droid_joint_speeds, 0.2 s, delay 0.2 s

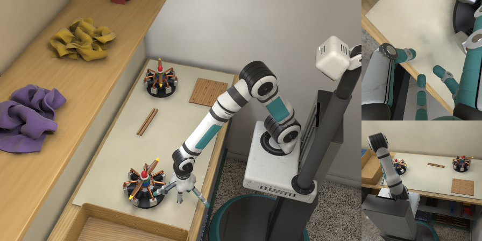R joints -39 22 122 0 36 127, 403 278 101, 1 0 -100, 4 -100 0, 44, tips 0 -30 146, 111 -36 130, 18 24 146, -18 24 146, -113 -37 129. Torso joints 729. Base. Camera 172 1082 1487, 19 -64 -74, -96 -28 0

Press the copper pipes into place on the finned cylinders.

[0.00, 0.01, -0.02, 0.00, 0.01, 0.00, 0.72, 0.000, 0.000, 0.000, 0.000, 0.000, 0.000, 0.000, 0.000, 0.000, 0.000, 0.000, 0.000, 0.000, 0.000, 0.000, 0.000, 0.000, 0.000, 0.00]
